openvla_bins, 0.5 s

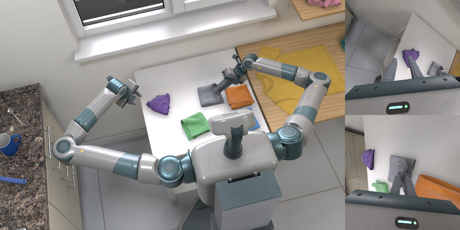R 241 -129 2080, -57 53 63, 80 18 57, 12. L -183 -80 1920, 24 14 96, 60 -80 -3, 40. Base. Camera 2536, -8 -52 -85

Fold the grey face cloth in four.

128 128 127 128 128 128 84 128 128 128 128 128 128 79 128 128 128
